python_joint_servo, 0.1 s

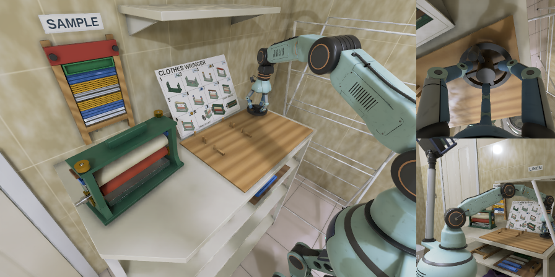R joints 26 55 48 4 69 113, 590 -296 48, 0 0 -100, -77 -64 0, 52, tips 0 -34 146, 30 17 146, -29 18 146. Torso joints 266. Base. Camera 98 537 524, 57 -56 -60, -68 -73 3
arm.servo_j([0.454, 0.962, 0.845, 0.067, 1.208, 1.978])
arm.gripper.move(0.052)
arm.move_thumb(0.000, -0.034, 0.146)
arm.move_index(0.030, 0.017, 0.146)
arm.move_middle(-0.029, 0.018, 0.146)
torso.move(0.266)
base.move(0.000, 0.000, 0.000)

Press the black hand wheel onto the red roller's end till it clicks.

arm.servo_j([0.454, 0.962, 0.845, 0.067, 1.206, 1.978])
arm.gripper.move(0.046)
arm.move_thumb(0.000, -0.030, 0.146)
arm.move_index(0.026, 0.015, 0.146)
arm.move_middle(-0.026, 0.015, 0.146)
